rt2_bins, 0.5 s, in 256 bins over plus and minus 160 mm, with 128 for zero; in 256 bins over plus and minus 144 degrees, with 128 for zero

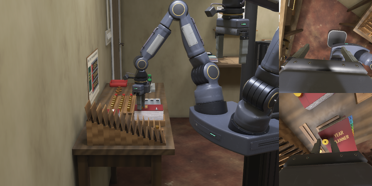R 351 -336 101, 0 0 -100, -72 -70 0, 32. L 303 326 443, 0 0 -100, 0 -100 0, 110. Base. Camera 981 1258 619, -35 -90 -25, -93 37 -1

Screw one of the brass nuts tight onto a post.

0 128 128 128 128 128 184 182 128 128 128 128 128 128 0 128 128 128
